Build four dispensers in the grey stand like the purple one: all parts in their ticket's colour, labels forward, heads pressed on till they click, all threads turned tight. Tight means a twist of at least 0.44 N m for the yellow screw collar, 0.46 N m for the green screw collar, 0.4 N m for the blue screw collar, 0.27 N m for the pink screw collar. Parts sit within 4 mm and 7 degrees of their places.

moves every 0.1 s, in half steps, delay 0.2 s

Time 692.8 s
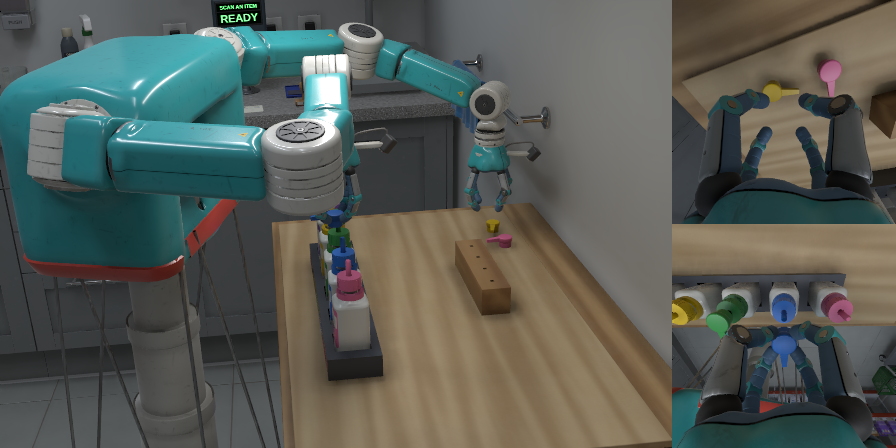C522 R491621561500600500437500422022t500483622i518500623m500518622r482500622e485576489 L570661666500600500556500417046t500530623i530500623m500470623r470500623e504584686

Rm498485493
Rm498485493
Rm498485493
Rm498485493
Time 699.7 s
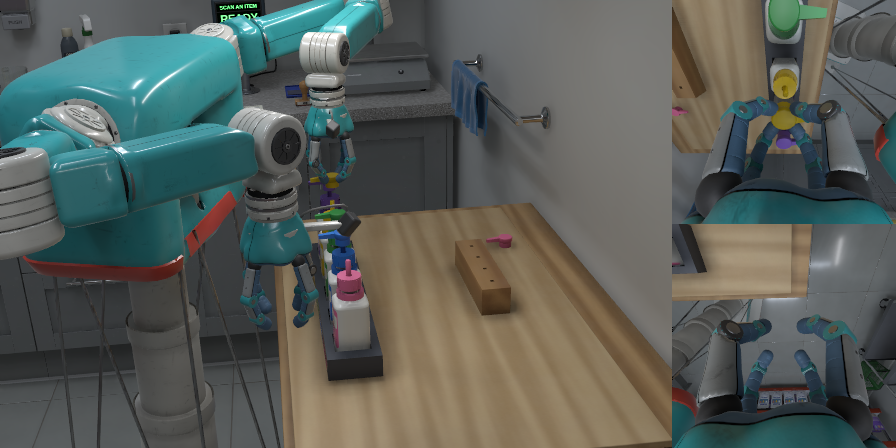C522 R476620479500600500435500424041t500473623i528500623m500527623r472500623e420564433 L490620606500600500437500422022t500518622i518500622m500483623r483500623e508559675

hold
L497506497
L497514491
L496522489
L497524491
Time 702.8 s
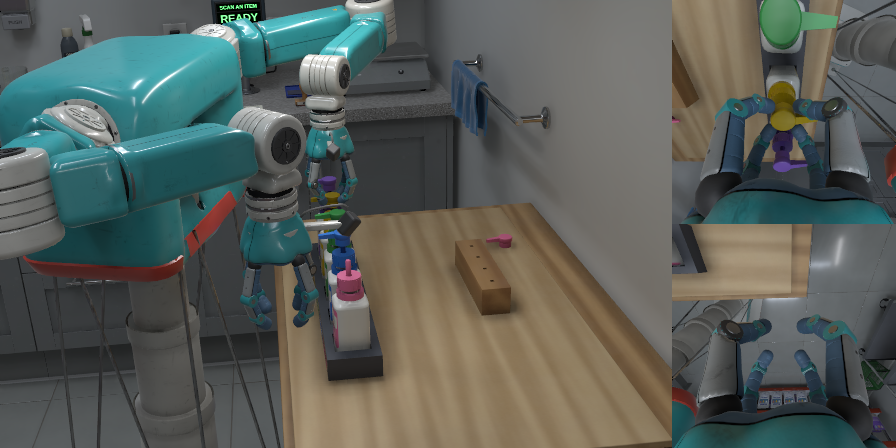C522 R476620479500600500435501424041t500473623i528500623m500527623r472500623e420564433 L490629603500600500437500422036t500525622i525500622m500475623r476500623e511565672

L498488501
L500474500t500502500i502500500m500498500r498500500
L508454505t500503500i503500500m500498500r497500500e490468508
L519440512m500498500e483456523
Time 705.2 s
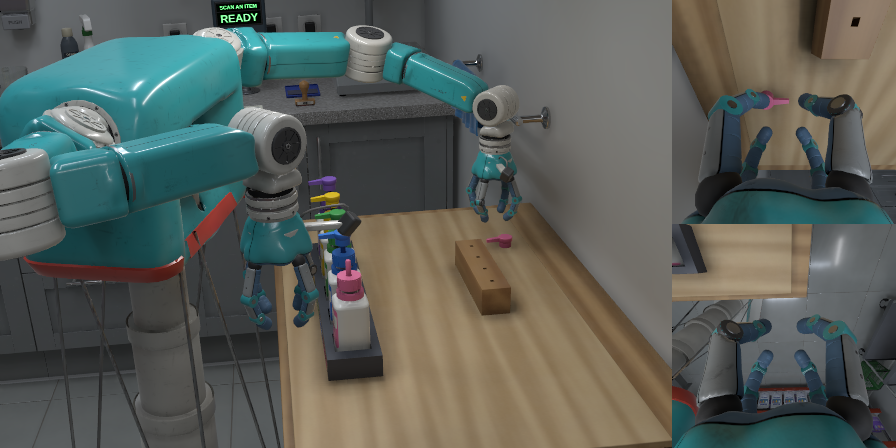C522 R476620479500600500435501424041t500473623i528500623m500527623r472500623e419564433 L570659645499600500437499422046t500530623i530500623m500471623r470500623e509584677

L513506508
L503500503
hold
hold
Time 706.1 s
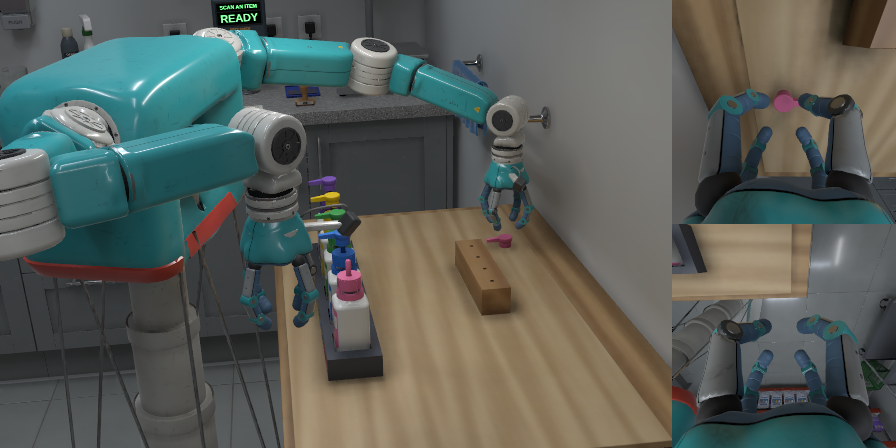C522 R476620479500600500435500424041t500473623i528500623m500527623r472500623e420564433 L574664647500600500436500423046t500530623i530500623m500471623r470500623e510588672

L498526501t500496500i497500500m500504500r504500500
L498518501t500488500i489500500m500512500r511500500
L498510501m500512500r511500500
Lt500494500i494500500m500503499r506500500
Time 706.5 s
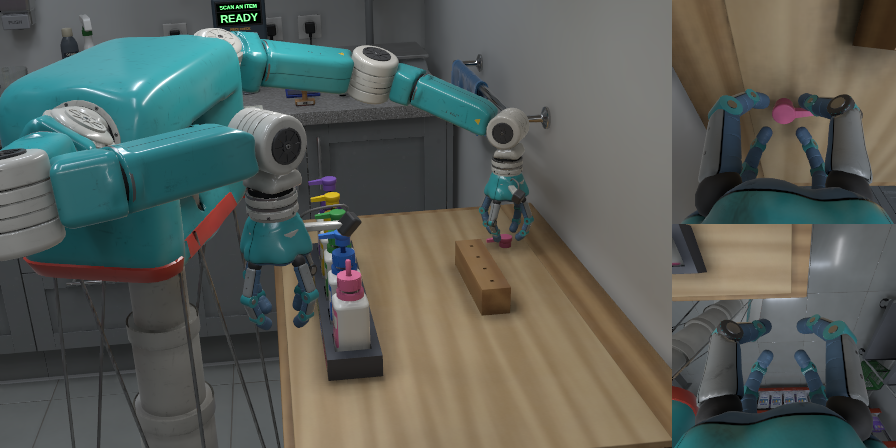C522 R476620479500600500435500424041t500473623i528500623m500527623r472500623e420564433 L574670647500600500435500424042t500528623i529500623m500472623r472500623e510592670

L498500501t500495498i492500497m500509496r508500497
Lt500490495i485500493m500517492r516500493
Lt500484491i477500487m500525487r523500487
Lt500484492i479500489
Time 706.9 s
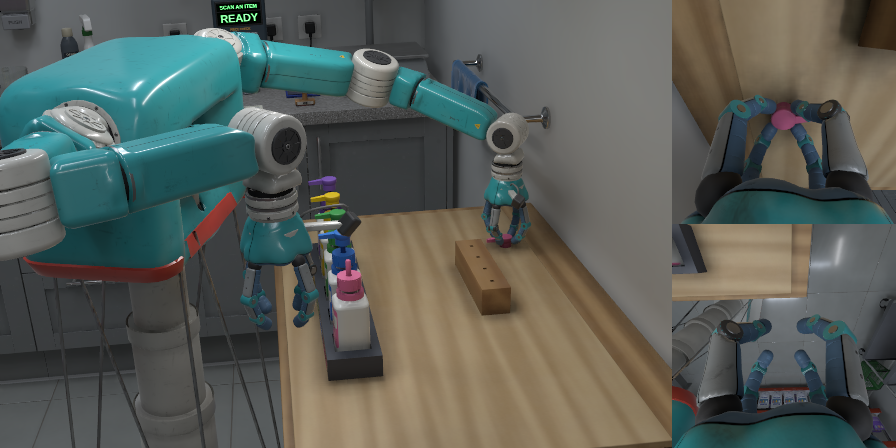C522 R476620479500600500435500424041t500473623i528500623m500527623r472500623e420564433 L574671647500600500435500424023t500518622i518500622m500482622r482500622e510593670

hold
L498494501
L497482499
L497466492
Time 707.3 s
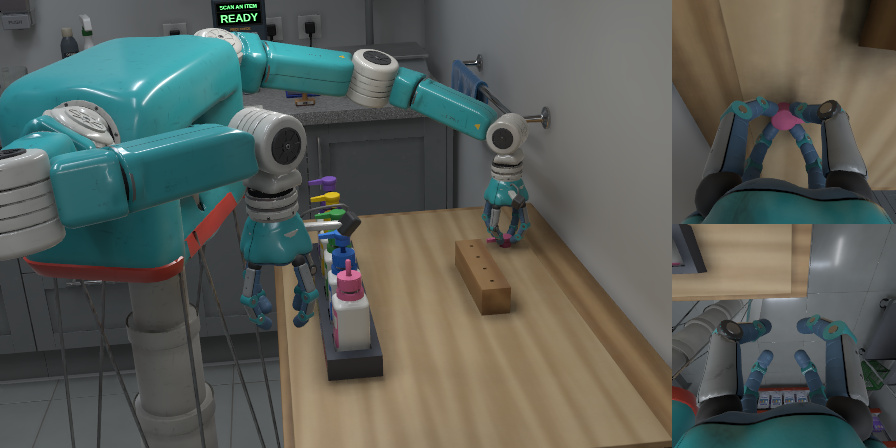C522 R476620479500600500435500424041t500473623i528500623m500527623r472500623e420564433 L574671647500600500435500424021t500517622i518500621m500483622r483500622e510592670

L489442476
L481424458
L472420440
L464426426
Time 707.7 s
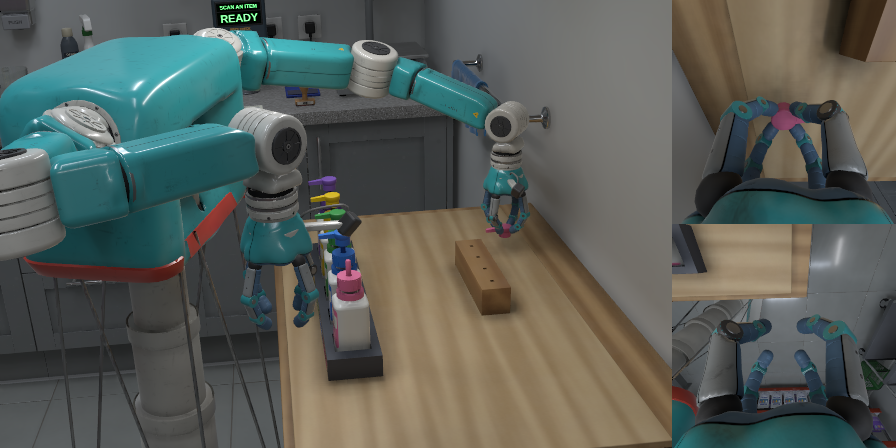C522 R476620479500600500435500424041t500473623i528500623m500527623r472500623e420564433 L571658640500600500435500424021t500517622i518500621m500483622r483500622e510586674

L458436415
L455444412
L452450409
L448454408
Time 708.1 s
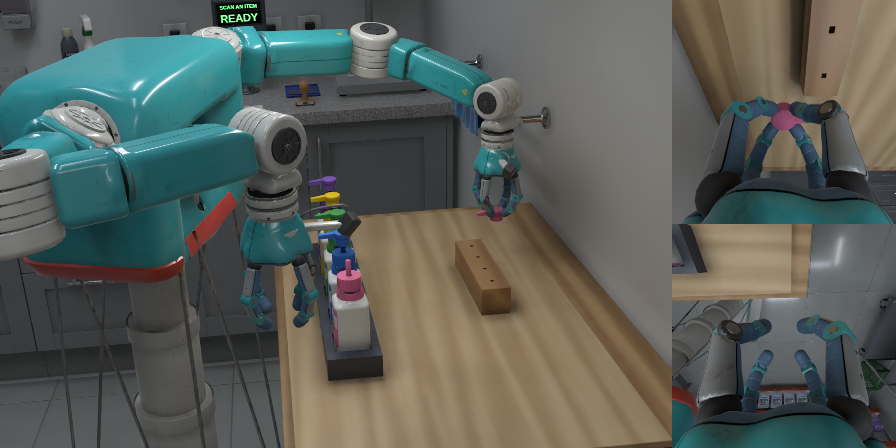C522 R476620479500600500435500424041t500473623i528500623m500527623r472500623e420564433 L563645622500600500435500424021t500517622i518500621m500483622r483500622e511578672

L445458407
L443460408500498500500
L439464409e511478455
L438466412e509478450
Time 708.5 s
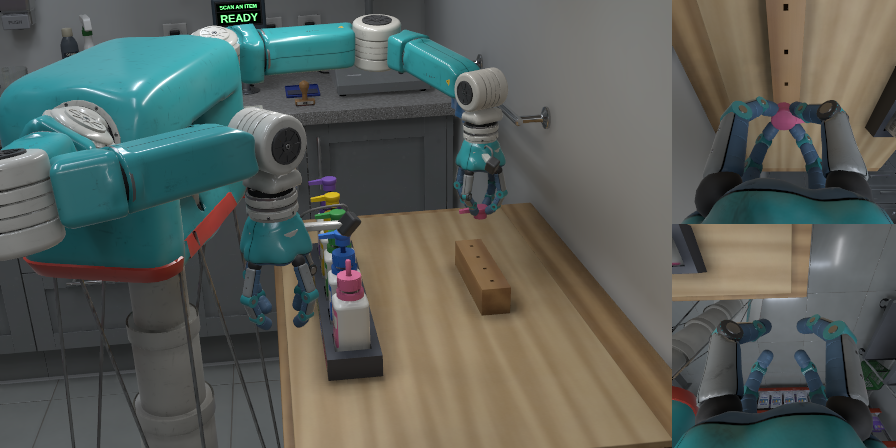C522 R476620479500600500435500424041t500473623i528500623m500527623r472500623e420564433 L553638604501600500436501423021t500517622i517500621m500483622r483500622e513574665

L436468413
L432470412499500503500
L431470415
L429474417
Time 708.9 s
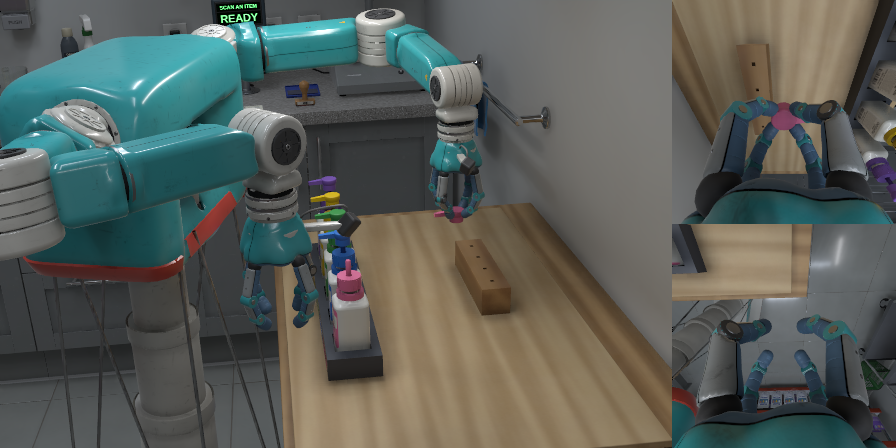C522 R476620479500600500435500424041t500473623i528500623m500527623r472500623e420564433 L539631585500600500436500423021t500517622i517500621m500483622r483500622e515570653

L425474417500498500500
L423474417
L422476420i480501489r520501489
L421478422
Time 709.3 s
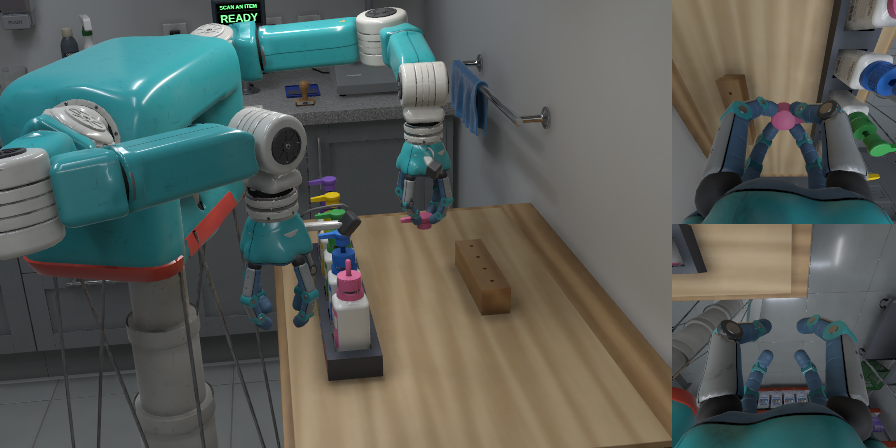C522 R476620479500600500435500424041t500473623i528500623m500527623r472500623e420564433 L521626565500600500437500423021t500517622i517500621m500483622r483500622e515567639

L418480426
L419480429
L426482437
L439486450i480501489r520501489
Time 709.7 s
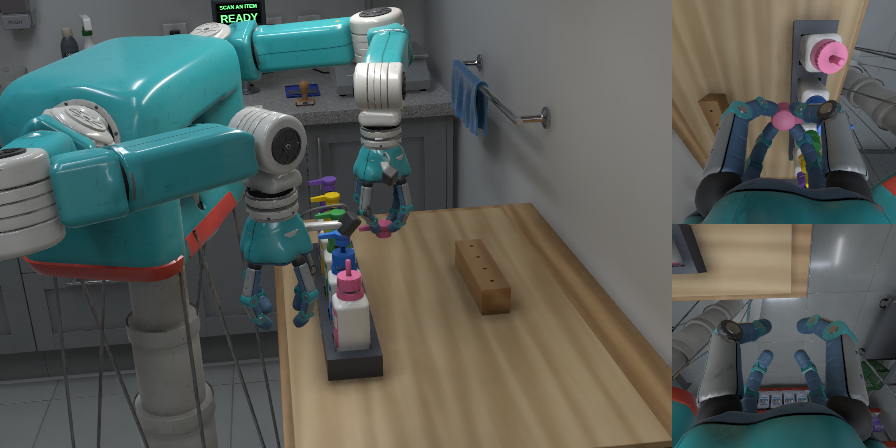C522 R476620479500600500435500424041t500473623i528500623m500527623r472500623e420564433 L506622551500600500437500423021t500517622i517500621m500483622r483500622e512564623

L456490467i480501489r520501489
L474494480500498500500i480501489r520501489
L487496492i480501489r520501489
Li480501489r520501489
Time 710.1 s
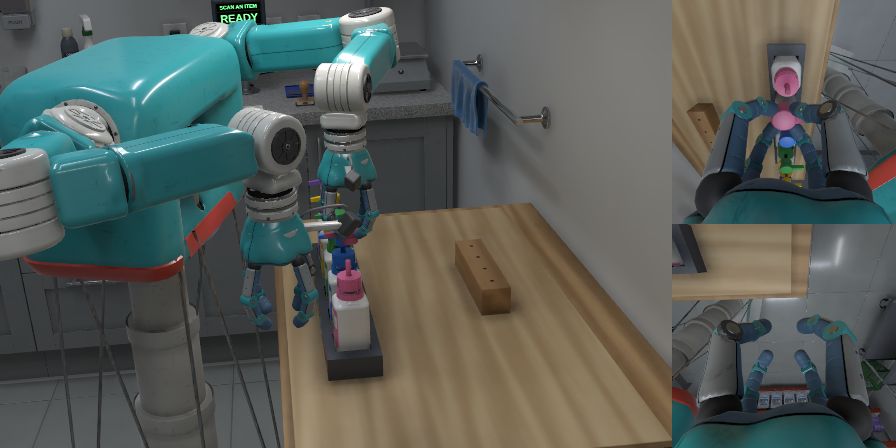C522 R476620479500600500435500424041t500473623i528500623m500527623r472500623e420564433 L496621542500600500437500422021t500517622i517500621m500483622r483500622e508563614

Li480501489r520501489
Li480501489r520501489
L500500500i480502489r520502489
L501506496i480502489r520502489
L501514491i480502489r520502489
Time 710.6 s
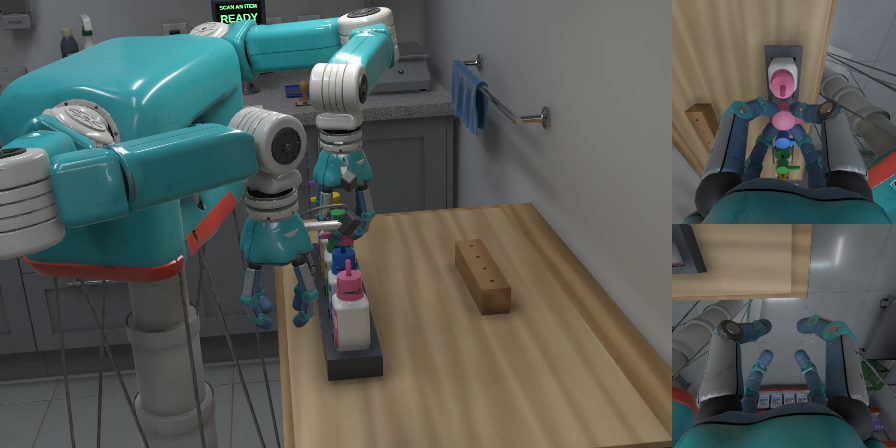C522 R476620479500600500435501424041t500473623i528500623m500527623r472500623e420564433 L496621542500600500437500422021t500517622i517500621m500483622r483500622e508563614

L500522489500498500500i480502489r520502489
L500524489i480502489r520502489
L500520494i480502489r520502489
L501514497i480502489m500523487r520502489
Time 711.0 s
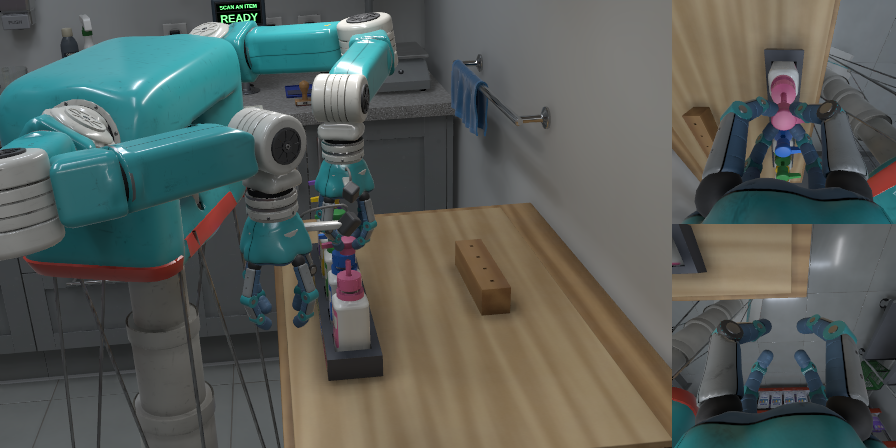C522 R476620479500600500435500424041t500473623i528500623m500527623r472500623e420564433 L497625540500600500438500422021t500517622i517500621m500483622r483500622e507566612

L500506500i480502490r520502489
Li480502490r520502489
Li480502489r520502489
Li480502489r520502489
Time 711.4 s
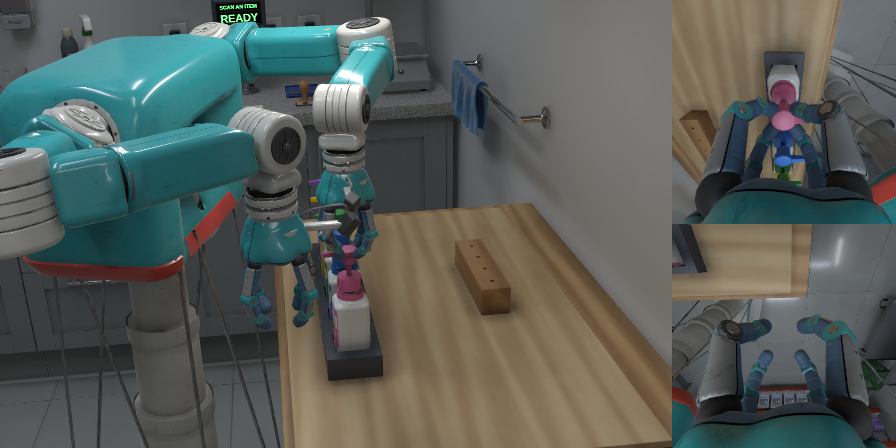C522 R476620479501600500435501424041t500473623i528500623m500527623r472500623e420564433 L497627540500600500438500422021t500517622i517500622m500483622r483500622e507567611

L498502501t500482490i476502486m500527484r524502486
L498506501t500474483i466502475m500536472r534502475
L498512501t500474482i465502473m500537470r535502473
L498516501i465502473r535502473
L500520500t500474481i465502473r535502473
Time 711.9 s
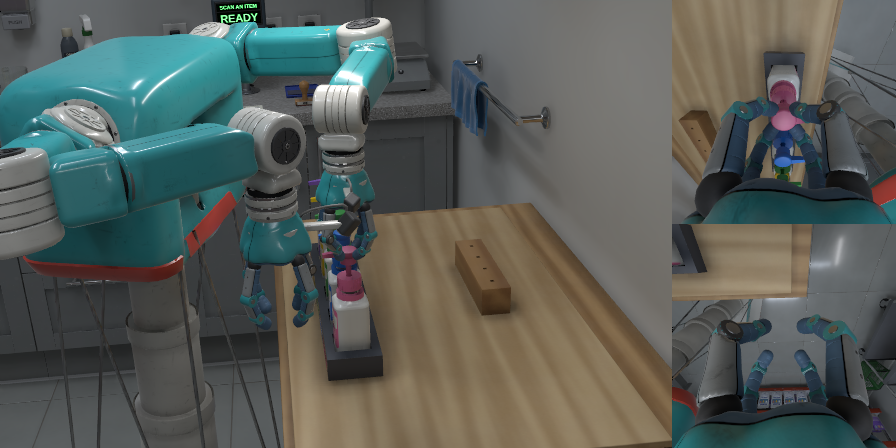C522 R476620479501600500435501424041t500473623i528500623m500527623r472500623e420564433 L497628540500600500438500422020t500517622i517500621m500483622r483500621e507567611

L500524500t500474482i465502473r535502473
L499526503
L498522501
hold
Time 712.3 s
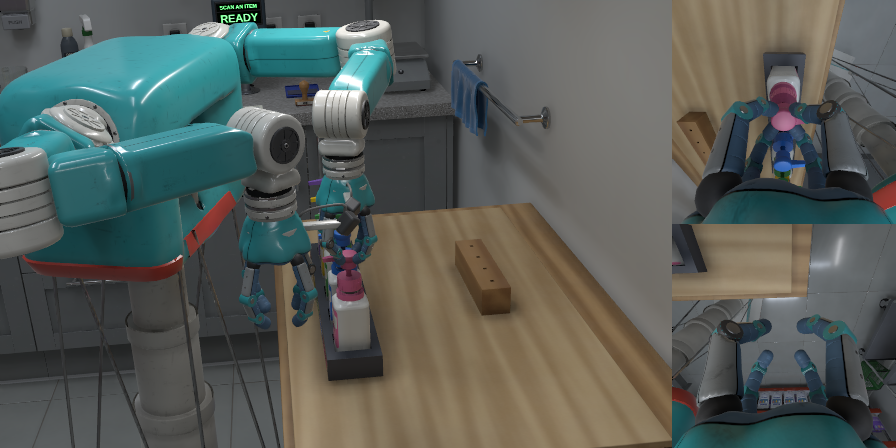C522 R476620479501600500435501424041t500473623i528500623m500527623r472500623e420564433 L497629540500600500438500422020t500516621i517500621m500483621r483500621e507568611

hold
L500514500t500486492i480500488m500522488r521500488
L500510500t500501500i499500500m500501500r501500500
L500506500t500501500i501500500m500499500r499500500
L498502501t500502500i502500500m500498500r498500500
L498500501t500503500i503500500m500497500r497500500
Lt500507500i506500500m500494500r494500500
Lt500508501i508500501m500492501r492500501
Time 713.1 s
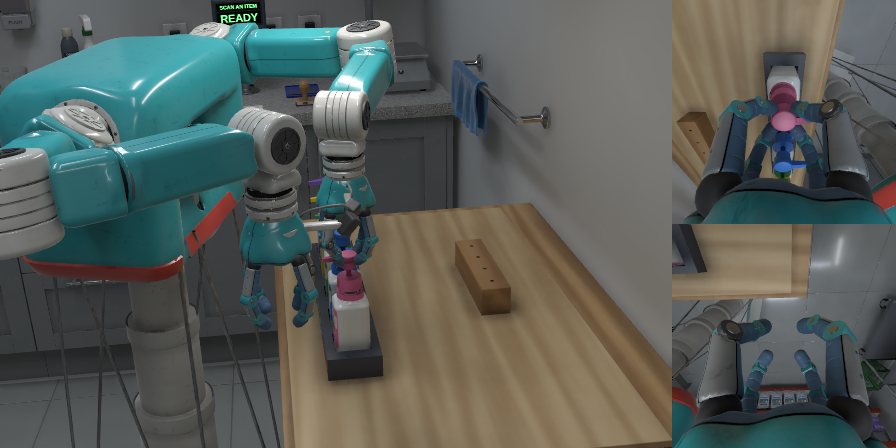C522 R476620479500600500435501424041t500473623i528500623m500527623r472500623e420564433 L497629540500600500438500422026t500519622i519500622m500480622r480500622e507568611

Lt500506501i506500501m500494501r494500501
L498496501i504500501
L498484501
L499466503
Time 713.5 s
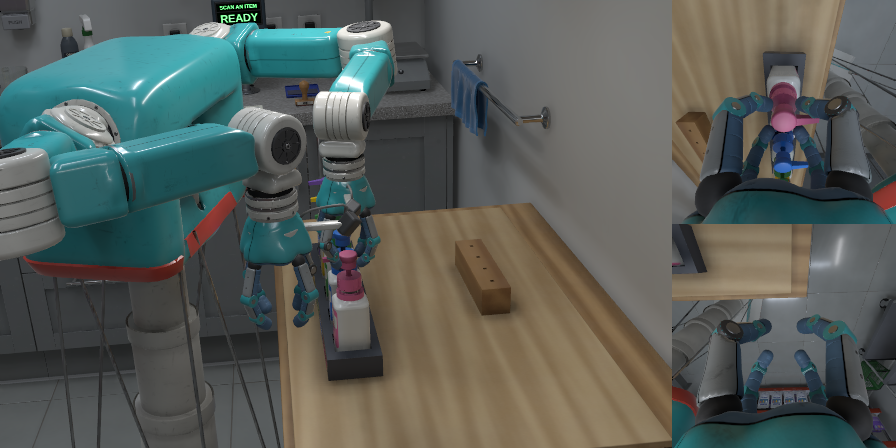C522 R476620479500600500435501424041t500473623i528500623m500527623r472500623e420564433 L497630540500600500438500422040t500527623i526500622m500473623r474500622e507568611

L502442516
L507424536
L512426562
L516442586
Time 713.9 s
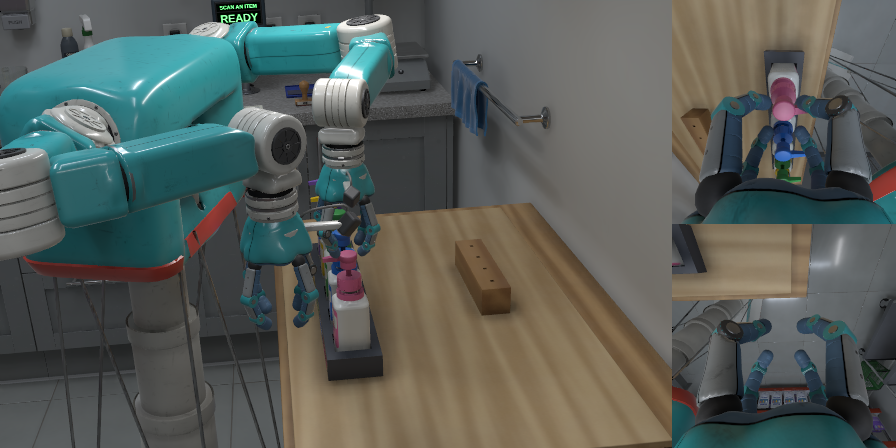C522 R476620479500600500435501424041t500473623i528500623m500527623r472500623e420564433 L497621542500600500438500422041t500527623i527500623m500473623r473500623e509562615

L518460602
L520474608
L521484610
L521492610
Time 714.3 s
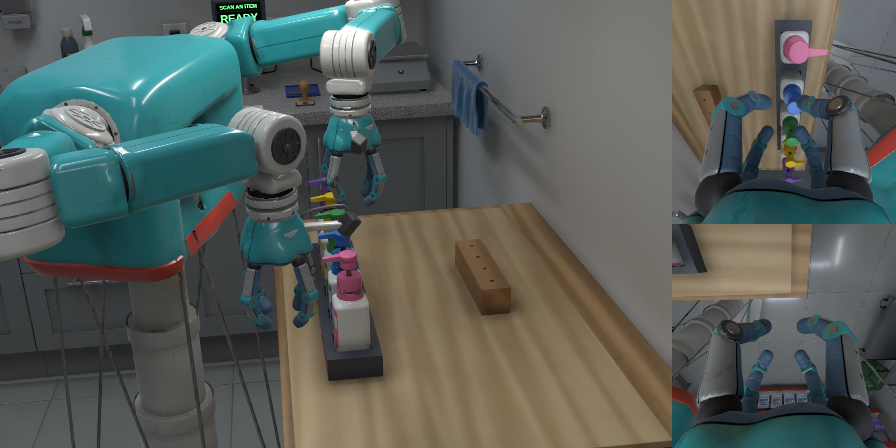C522 R476620479500600500435501424041t500473623i528500623m500527623r472500623e419564433 L501610561500600500438500421041t500527623i527500623m500473623r473500623e513557635

L521498610
L521502610
L521506610e478500610
L521508610
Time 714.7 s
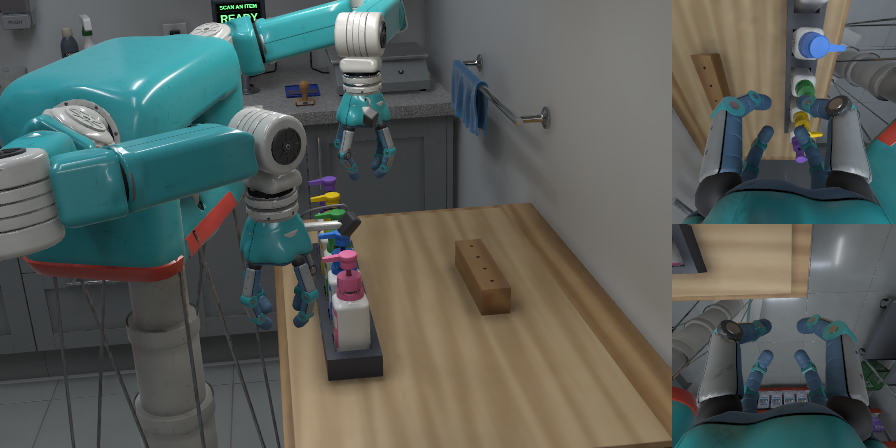C522 R476620479500600500435501424041t500473623i528500623m500527623r472500623e419564433 L506609584500600500438500422041t500527623i527500623m500473623r473500623e513558660

L521510610
L521512610
L520514608
L522516607
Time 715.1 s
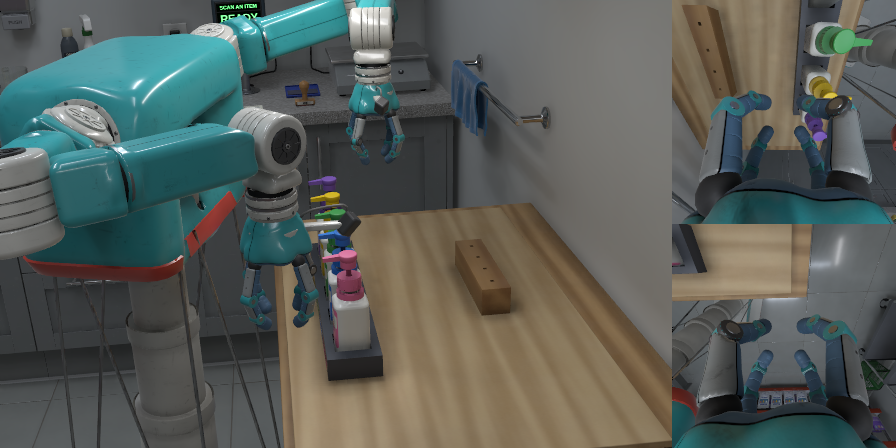C522 R476620479500600500435501424041t500473623i528500623m500527623r472500623e419564433 L511612611500600500438500422041t500527623i527500623m500473623r473500623e505559683

L522518607
L520518603
L516516592e438492557
L514514574
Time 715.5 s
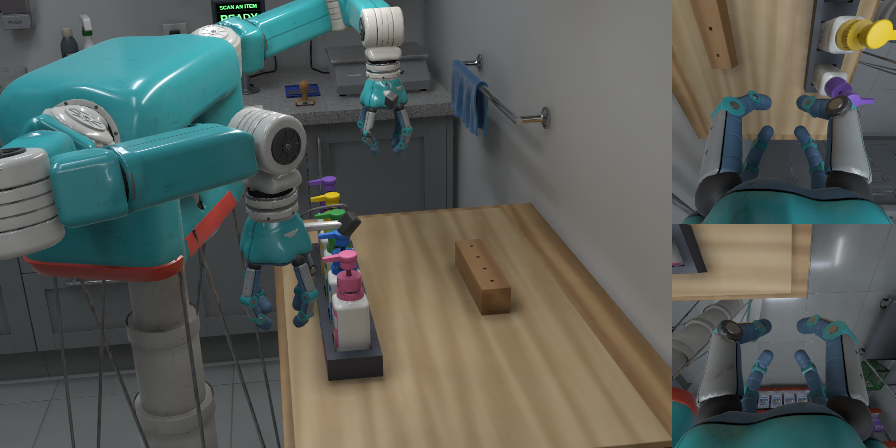C522 R476620479500600500435501424041t500473623i528500623m500527623r472500623e420564433 L516616634499600500438500422041t500527623i527500623m500473623r473500623e491560702

L510510552
L505504532
L503500514
hold
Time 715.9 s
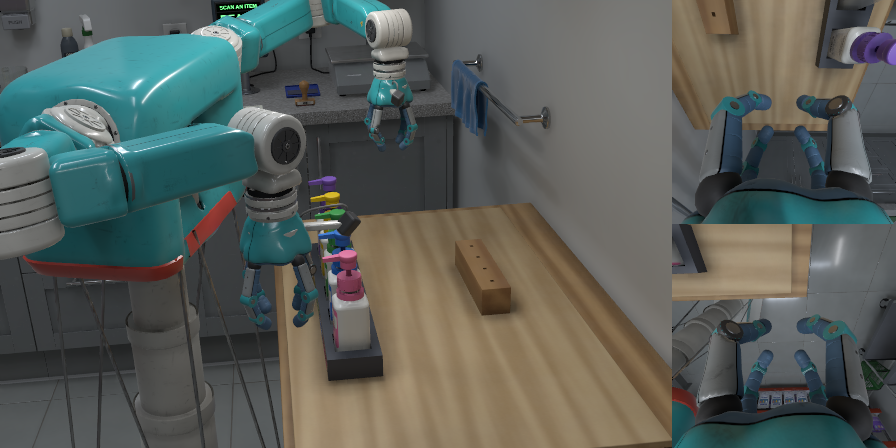C522 R476620479500600500435501424041t500473623i528500623m500527623r472500623e420564433 L518619646499600500438499422041t500527623i527500623m500473623r473500623e482559709

hold
L498498501
hold
hold
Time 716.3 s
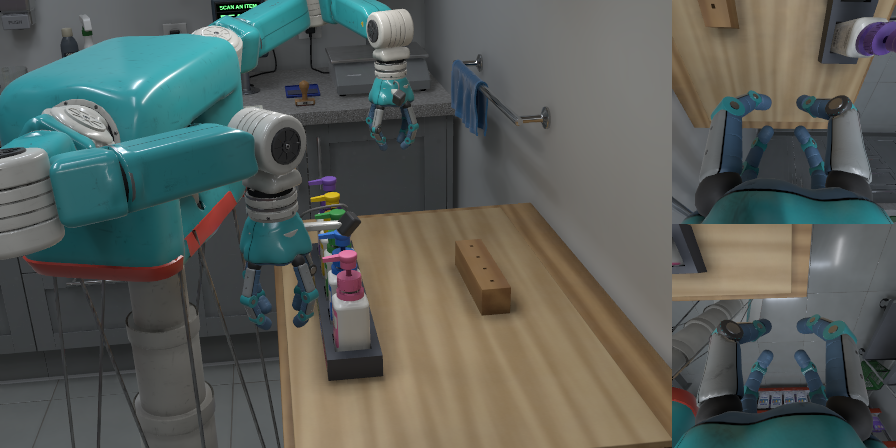C522 R476620479500600500435501424041t500473623i528500623m500527623r472500623e420564433 L519619647499600500438500422041t500527623i527500623m500473623r473500623e482559709

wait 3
L498498501499500498500
hold
hold
L500496500
hold
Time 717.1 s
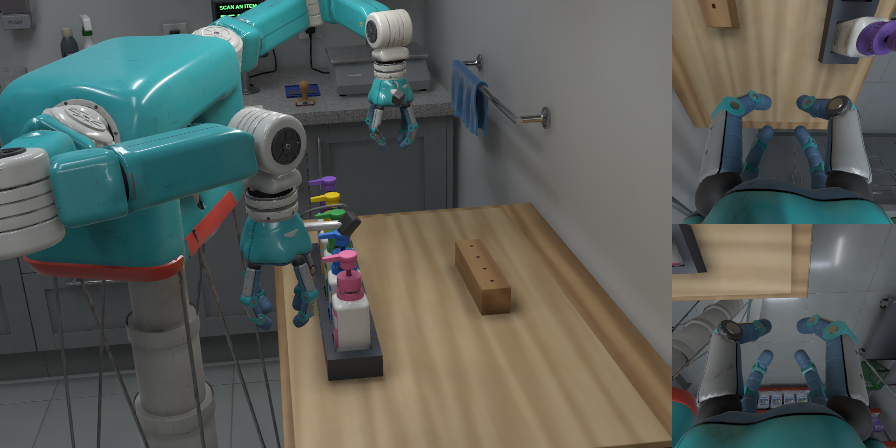C522 R476620479500600500435501424041t500473623i528500623m500527623r472500623e420564433 L519619647500600500438500422041t500527623i527500623m500473623r473500623e482559709

hold
hold
hold
hold
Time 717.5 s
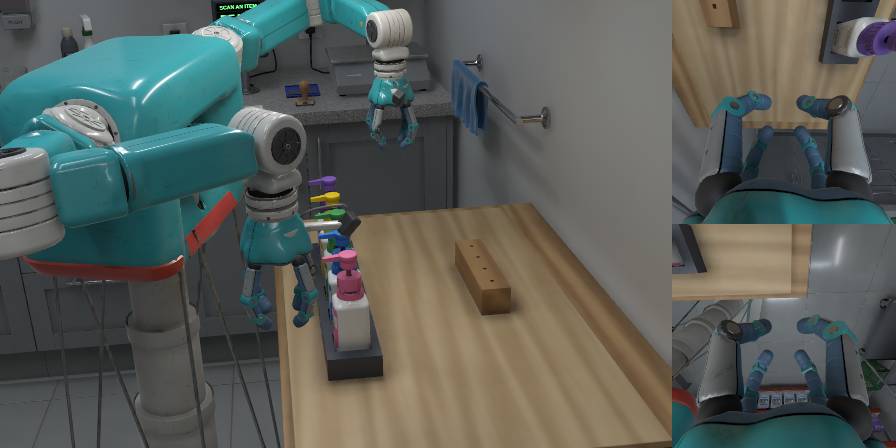C522 R476620479500600500435501424041t500473623i528500623m500527623r472500623e420564433 L519619647500600500438500422041t500527623i527500623m500473623r473500623e482559709

done
